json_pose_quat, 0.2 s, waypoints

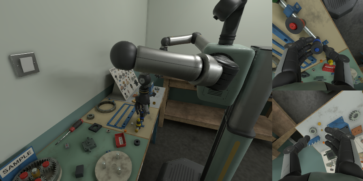R 471 -363 175, 0 -1 -100, 33 94 -1, 43, tips 0 -31 145, 23 28 146, 0 29 147, -23 29 146. L 405 156 75, 0 1 -100, -83 55 1, 29, tips 0 22 144, 23 -20 146, 0 -25 147, -23 -20 146. Base. Camera 120 790 553, 43 -80 -42, -88 -48 3
{"right": {"position": [0.471, -0.363, 0.175], "rotation": [0.001, 0.167, 0.986, -0.006], "gripper": 0.043, "thumb": [0.000, -0.031, 0.145], "index": [0.023, 0.028, 0.146], "middle": [0.000, 0.029, 0.147], "ring": [-0.023, 0.029, 0.146]}, "left": {"position": [0.405, 0.156, 0.075], "rotation": [0.001, -0.473, 0.881, 0.006], "gripper": 0.029, "thumb": [0.000, 0.022, 0.144], "index": [0.023, -0.020, 0.146], "middle": [0.000, -0.025, 0.147], "ring": [-0.023, -0.020, 0.146]}, "base": [0.000, 0.000, 0.000]}

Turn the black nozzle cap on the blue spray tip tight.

{"right": {"position": [0.471, -0.363, 0.174], "index": [0.023, 0.029, 0.146], "middle": [0.000, 0.029, 0.146]}, "left": {"rotation": [0.002, -0.312, 0.950, 0.007], "gripper": 0.014, "thumb": [0.000, 0.013, 0.141], "index": [0.023, -0.016, 0.145], "middle": [0.000, -0.015, 0.144], "ring": [-0.023, -0.016, 0.145]}}
